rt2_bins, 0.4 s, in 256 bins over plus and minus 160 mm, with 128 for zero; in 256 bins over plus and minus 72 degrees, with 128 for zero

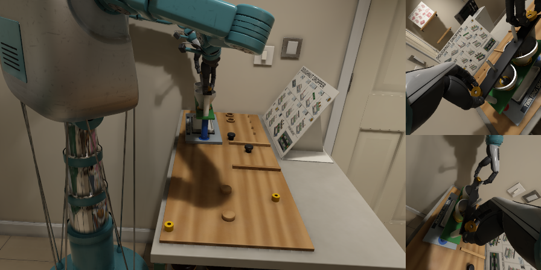R 389 -196 225, -1 -1 -100, 86 52 -1, 28, tips 16 24 124, 22 67 126, 4 66 126. L 562 -17 227, 0 0 -100, -48 88 0, 28, tips 16 -24 125, 22 -67 126, 4 -67 125. Base. Camera -442 -932 532, 68 61 -41, 69 -72 7

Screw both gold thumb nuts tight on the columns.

0 127 127 128 128 128 189 157 127 127 128 127 132 128 128 132 128 129 128 128 129 127 189 160 127 130 128 128 124 128 128 127 128 128 128 128
